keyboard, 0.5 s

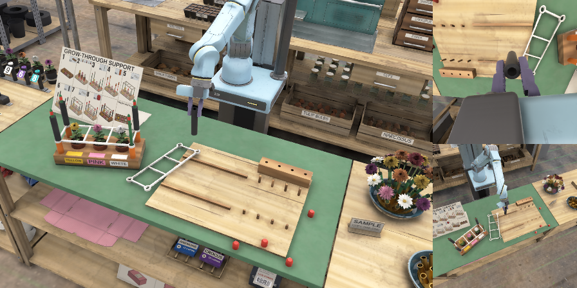R -23 757 1107, -8 91 -41, -98 0 19, 21. Base. Camera 1064, 3 63 78, 100 -5 0

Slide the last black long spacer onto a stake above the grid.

> a104 r42 w21 q1 x21
